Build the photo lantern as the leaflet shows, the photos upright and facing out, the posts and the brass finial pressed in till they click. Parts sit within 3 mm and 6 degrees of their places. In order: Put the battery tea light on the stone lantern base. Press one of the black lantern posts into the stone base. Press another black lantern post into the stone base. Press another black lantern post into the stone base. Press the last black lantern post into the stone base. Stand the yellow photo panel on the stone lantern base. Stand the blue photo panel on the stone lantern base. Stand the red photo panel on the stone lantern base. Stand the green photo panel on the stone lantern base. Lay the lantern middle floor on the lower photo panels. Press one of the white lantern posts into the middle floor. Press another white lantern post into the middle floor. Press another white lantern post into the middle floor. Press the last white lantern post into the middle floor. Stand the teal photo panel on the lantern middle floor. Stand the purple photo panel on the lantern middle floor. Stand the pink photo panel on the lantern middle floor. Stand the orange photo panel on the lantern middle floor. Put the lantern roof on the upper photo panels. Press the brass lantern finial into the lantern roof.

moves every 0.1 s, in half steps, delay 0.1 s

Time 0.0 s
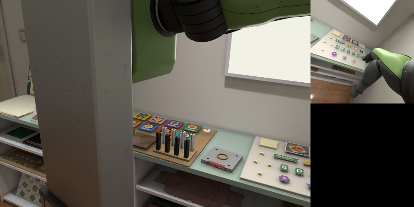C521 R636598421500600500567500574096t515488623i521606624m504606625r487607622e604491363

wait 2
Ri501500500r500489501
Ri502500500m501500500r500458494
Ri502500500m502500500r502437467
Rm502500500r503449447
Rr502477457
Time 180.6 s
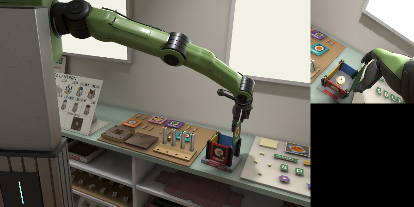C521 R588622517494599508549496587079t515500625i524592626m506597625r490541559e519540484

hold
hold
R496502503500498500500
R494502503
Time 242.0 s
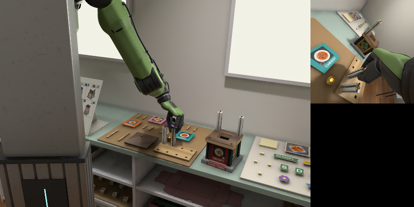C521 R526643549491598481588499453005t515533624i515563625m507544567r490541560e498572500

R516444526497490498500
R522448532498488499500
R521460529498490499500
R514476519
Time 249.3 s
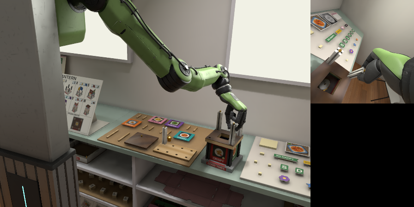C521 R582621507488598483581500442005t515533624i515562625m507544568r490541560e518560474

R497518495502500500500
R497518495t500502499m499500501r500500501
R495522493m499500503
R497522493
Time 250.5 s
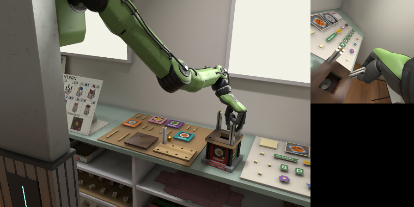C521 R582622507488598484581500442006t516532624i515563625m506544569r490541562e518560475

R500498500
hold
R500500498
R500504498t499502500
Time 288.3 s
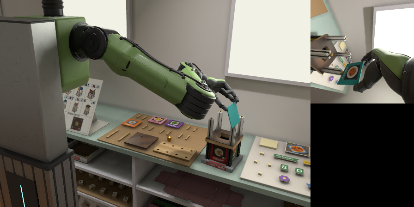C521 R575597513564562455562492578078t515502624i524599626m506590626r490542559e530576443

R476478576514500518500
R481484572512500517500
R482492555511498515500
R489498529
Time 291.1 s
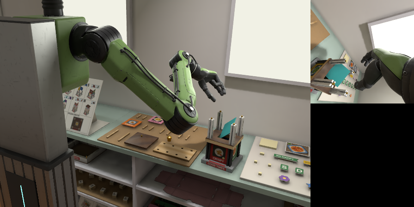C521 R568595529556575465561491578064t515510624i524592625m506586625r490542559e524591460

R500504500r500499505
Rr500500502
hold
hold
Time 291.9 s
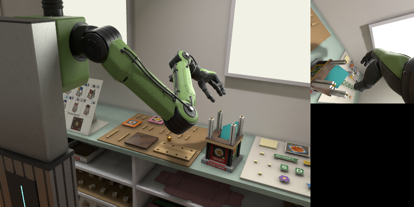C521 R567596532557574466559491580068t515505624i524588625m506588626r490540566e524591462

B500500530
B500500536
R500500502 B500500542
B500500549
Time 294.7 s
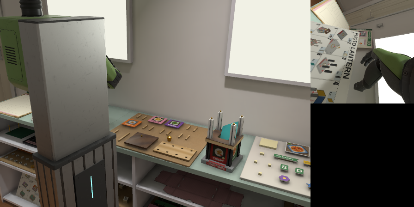C521 R383596634543575551430492571068t515505624i524588625m506588626r490540566e445592580

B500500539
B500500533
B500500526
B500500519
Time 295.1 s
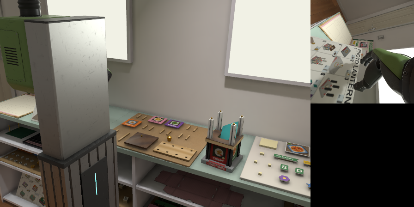C521 R367596630538574555423492564068t515505624i524588625m506588626r490540566e435592583

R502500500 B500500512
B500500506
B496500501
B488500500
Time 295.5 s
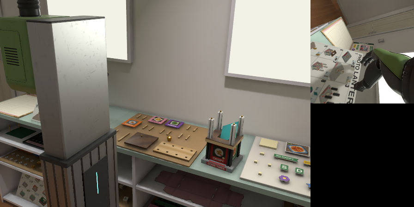C521 R364596629536574556422492562068t515505624i524588625m506588626r490540566e433591583

B479500499
B470500500
B462500500
B454500500
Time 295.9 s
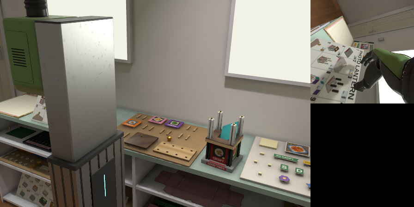C521 R375596624536574556422492562068t515505624i524588625m506588626r490540566e443591578

R502498498 B447500500
B441500500
B437500501
B433500501
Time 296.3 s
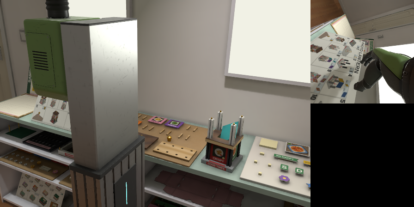C521 R397596613536574556422491562068t515505624i524588625m506588626r490540566e465591567

B430500501
B429500500
B429500500
B431500501
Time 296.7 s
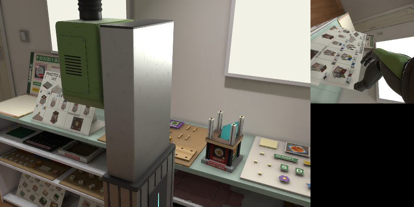C521 R424596599536574556422491562068t515505624i524588625m506588626r490540566e492591554

B433500501
B437500501
B442500500
B448500500
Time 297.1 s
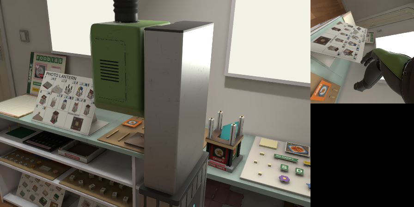C521 R448596587536574556422491562068t515505624i524588625m506588626r490540566e516591542

B454500500
B462500501
B470500501
B479500500
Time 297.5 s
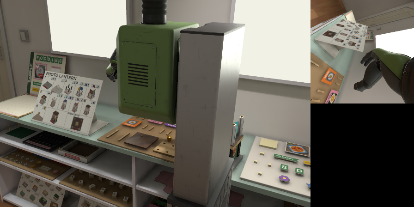C521 R463596579536574556422491561068t515505624i524588625m506588626r490540566e531591534

B489500500
B497500498
B500500491
B500500480
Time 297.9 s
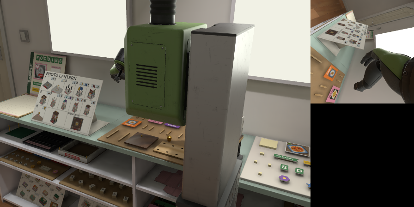C521 R467596579537574556422491562068t515505624i524588625m506588626r490540566e535591533

R504500500500500500500 B500500469
B500500458
B500500449
R500500500 B500500441
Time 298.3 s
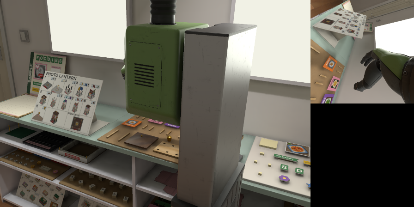C521 R485596584543574551430491571068t515505624i524588625m506588626r490540566e548591530

B500500434
B500500428
R502498500500500500500 B500500424
R502500500 B500500420
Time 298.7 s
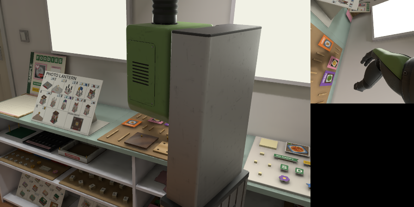C521 R519596587553574541446491584068t515505624i524588625m506588626r490540566e569591522

B500500419
B500500419
B500500421
B500500425
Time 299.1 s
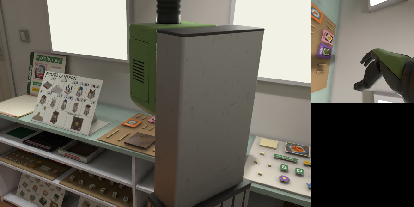C521 R558596582561574528468491594068t515505624i524588625m506588626r490540566e591591506

B500500429
B500500435
B500500442
R497498500 B500500451
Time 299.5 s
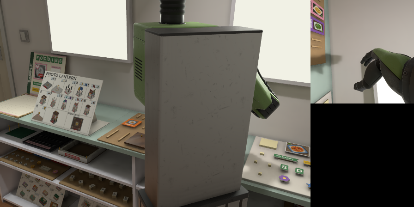C521 R588596571565574515487491599068t515505624i524588625m506588626r490540566e605591491

B500500461
B500500471
B500500482
R499500501
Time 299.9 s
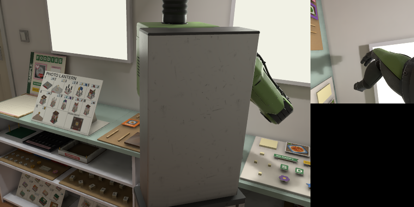C521 R601596564566574509496491600068t515505624i524588625m506588626r490540566e611591482

hold
hold
hold
hold
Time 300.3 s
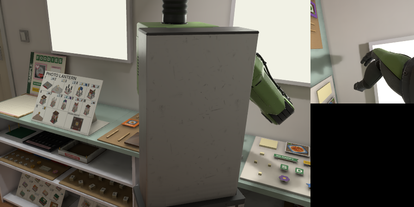C521 R601596564566574509496492600068t515505624i524588625m506588626r490540566e611591482

hold
R496510504506492500500t500509500i500492500m500492500
R494520508510484499500t500512500i500488500m500488500
R490532510516474499500t500512500i500488500m500488500
R487538513517466500500t500511500i500488500m500487500
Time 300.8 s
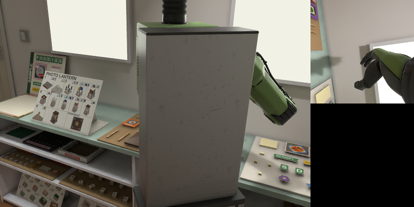C521 R600599566566573518488487598050t515514624i524579625m506579626r490540566e615589477

R486540514516460502500t500510500i500489500m500489500
R486540514513458504500t500509500i500495500m500494500
R486538511508458506500t500503500i500496500m500497500
R487536510506458506500t500503500
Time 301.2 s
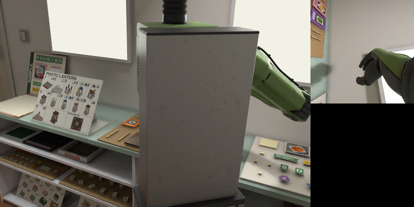C521 R597606569558571540465477591029t515524624i524568625m506568626r490540566e624582469

R489532508501456507500t500502499i500496499m500497499r500500499
R490528507499456507500t500502500i500499500m500499500r499500500
R493524504496456507500r499500500
R493522501496456507500m500501500r500500501
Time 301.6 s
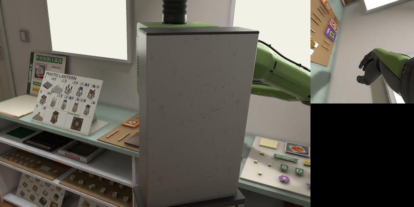C521 R594614572536572559436473572023t515527624i524566625m506566625r490540566e633563468

R496518499494456508500
R497512494494458508500r501500500
R500508489494458508500
R503506483494458511500
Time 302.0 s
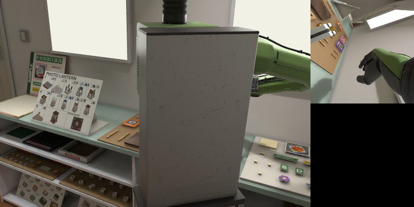C521 R592617571513576564418472550024t515527624i524566626m506566625r490540566e636553471

R506502477494460511500
R509496472496460513500
R510494465496460513500
R515490458498460513500
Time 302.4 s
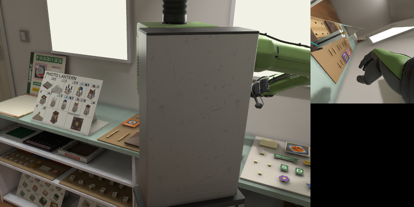C521 R593618567491578562410467529024t515527624i524566626m506567625r490540566e636549473

R518488449497460514500
R519484442497460514500
R522482434494460514500
R523480427494460514500
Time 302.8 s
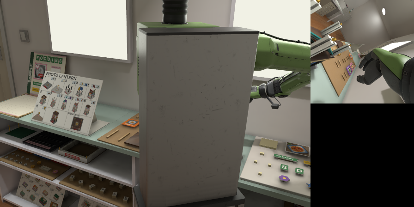C521 R596615554463577552410457499024t515527624i524566626m506567625r490540566e636545475

R526478415491458517500
R526480404490458518500
R522494391486462520500
R513510384481470521500
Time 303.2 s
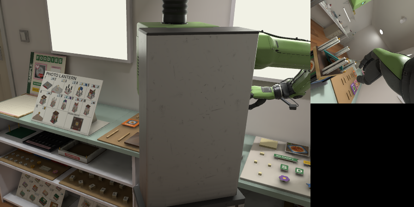C521 R602611535441573533420445476024t515527624i524566626m506567625r490540566e636543475

R495532392481486518500
R483546408484500515500
R477546433490508510500
R479536459493510504500
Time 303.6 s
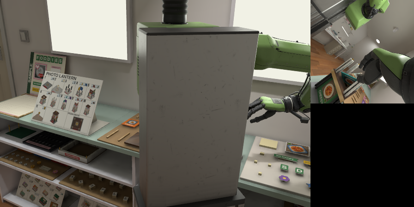C521 R601617516430569520429434477024t515527624i524566626m506567625r490540566e637547470

R486520483496506501500
R494506494
hold
hold
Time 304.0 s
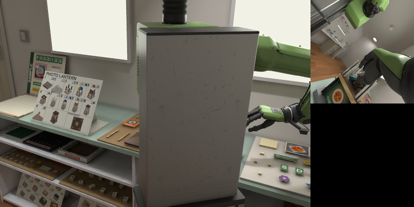C521 R598622510430568521429432482024t515527624i524566626m506567625r490540566e637550466

R484510513504508499500
R470520524511516500500
R464526526518522502500
R464530526525526503500
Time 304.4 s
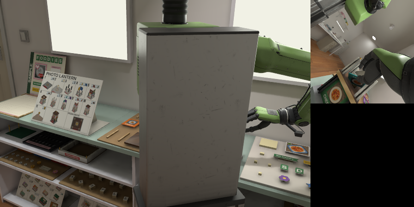C521 R593625514432566533428433484024t515527624i524566626m506567625r490540566e637554462

R470528524525524503500
R479522518521520502500
R487514510511512500500
hold
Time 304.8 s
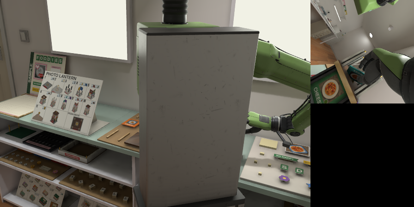C521 R589629519437558551427434485024t515527624i524566626m506567625r490540566e635562455

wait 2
Rt500505500i500495500m500495500
hold
Rt500505500i500494500m500495500
Rt500505500i500494500m500495500
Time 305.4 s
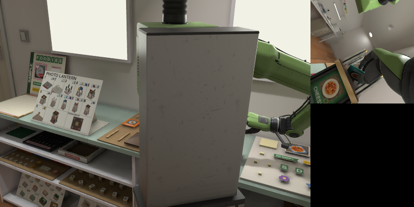C521 R588630519437558551426434485016t515532625i524562626m506562625r490540566e635563454

Rt500505500i500494500m500495500
Rt500505500i500494500m500495500
Rt500505500i500494500m500495500
Rt500505500i500494500m500495500
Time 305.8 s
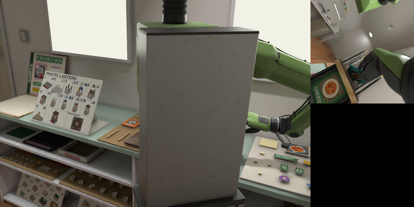C521 R589630519437558551426434485004t515537625i524555626m506556625r490540566e635563454

Rt500505500i500497500m500495500
Rt500506498i498495498m500498499
Rt501512495i497493497m500496497r500500497
Rt502518492i497491496m499493495
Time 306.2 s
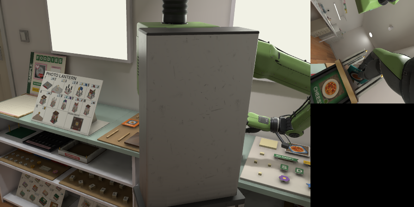C521 R588629519437558551426434485000t515538625i524552626m506553626r490540566e635563454

Ri498492496m499494496r500500497
Ri499493496r500500497
hold
Rm500495498r500500497
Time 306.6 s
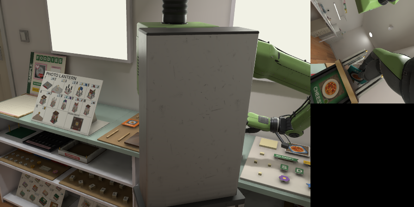C521 R588630519437558551426434485000t515539624i524552626m505553624r490540562e635563454

hold
R500498500t502516494r500500497
R499494499501498501500
R497492500500496503500
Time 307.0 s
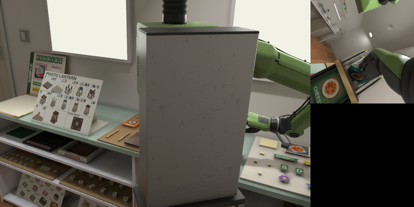C521 R588629519437558551427434485000t515540624i524553625m506553625r490540559e635563454

R497490500500496503500i497491497m500494497r499501498
R500490500500496503500
hold
Ri498491496r500502499
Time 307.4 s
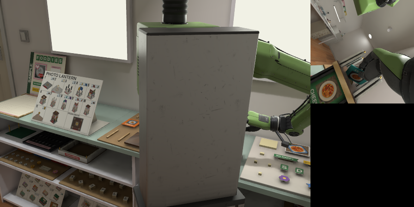C521 R588627519434557550428432483000t515540624i524553626m506554625r490541556e635562455

hold
hold
R499496499
R499486499e500486500
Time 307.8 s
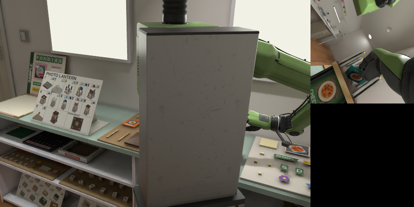C521 R588627519434557550428432483000t515540624i524552625m506554625r490543556e635562455

R499472499e500472500
R500458500e500460500
R500446500e500454503
R499442499e501452504
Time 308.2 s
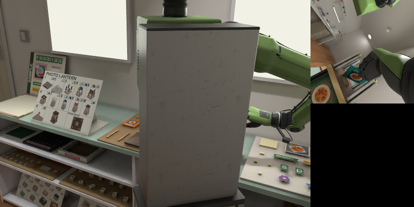C521 R588621519434557550429432483000t515540624i524552625m506554625r490543556e635554455

R499444499e500452503
R499448499e500454503
R500450497e500454500
R500450497e500456500
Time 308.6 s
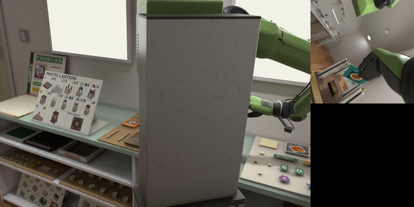C521 R588610519433556549429432482000t515540624i524552625m506554625r490543556e635544456

R500450497e500456500
R499450499e500456500
R499454499t503516494m499493496e500456500
R499464499e499460496
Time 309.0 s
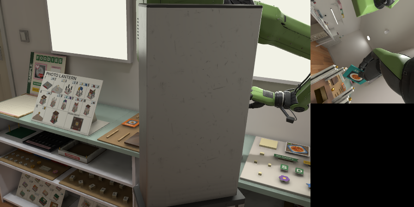C521 R588600519433556549429432482000t515540624i524552625m506554625r490543556e635534456

R500480497e499476496
hold
R500502500
hold
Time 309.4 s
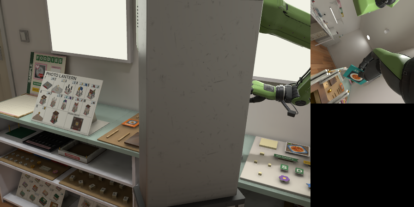C521 R588596519434557550428432483000t515540624i524552625m506554625r490543556e635531455

hold
R496498504
R479496521500504497500
R460494542499508496500
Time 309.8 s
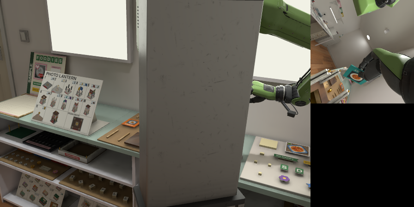C521 R588596519435557550428433483000t515540624i524552625m506554625r490543556e635531455

R444498557496516493500
R438502566494524489500
R444512560493530484500
R454518550492532483500
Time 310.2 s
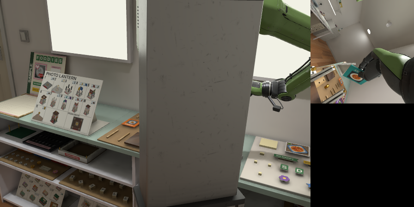C521 R576596532446563556422437495000t515540624i524552625m506554625r490543556e634534456

R464524541489536483500
R473526535490540484500
R477526531490544487500
R479524527490546490500
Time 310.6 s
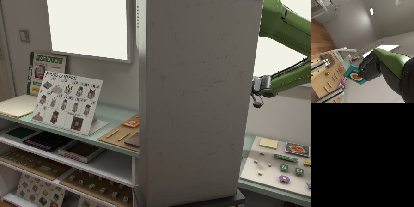C521 R570601540471572563418447522000t515540624i524552625m506554625r490543556e631540452

R483522522489548491500
R486520522487550496500
R487518521486550497500
R488518523484550498500
